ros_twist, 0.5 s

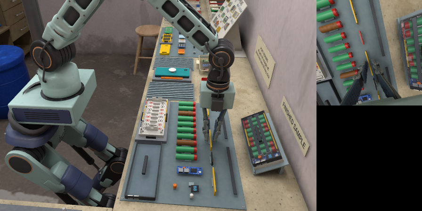R 550 -119 836, 0 1 -100, 100 -2 0, 15. Camera 439 -811 1421, -7 82 -57, 100 8 -1

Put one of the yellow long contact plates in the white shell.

twist: {linear: {x: 0.000, y: 0.000, z: 0.000}, angular: {x: 0.00, y: 0.00, z: 0.00}}
gripper: {position: 0.000}
